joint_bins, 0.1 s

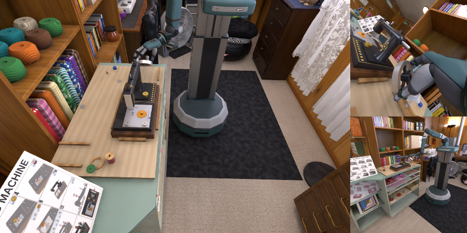R joints 49 59 116 -65 1, 459 -436 1006, 36 -41 -84, 54 -64 55, 92, tips 14 -5 125, 21 103 125, 5 102 125. Torso joints 837. Base. Camera 1379 -261 1606, -66 0 -75, -2 100 2

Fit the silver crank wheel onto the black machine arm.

129 128 129 123 139 205 128 128 128 128 128 128 128 128 128 128 128 128 128
